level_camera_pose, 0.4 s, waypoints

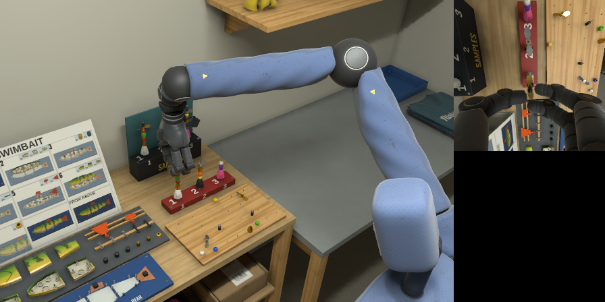R -112 907 1142, 0 100 0, 54 0 -84, 6, tips 0 -16 160, 15 18 162, -15 7 158. Base. Camera 1937, 3 59 81, 100 -5 0
R472727536500600500554500416006t500500500i500500500m500500500 B500500500

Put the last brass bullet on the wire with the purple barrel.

R472727536500600500554500416016t500495499i500501499m500510502
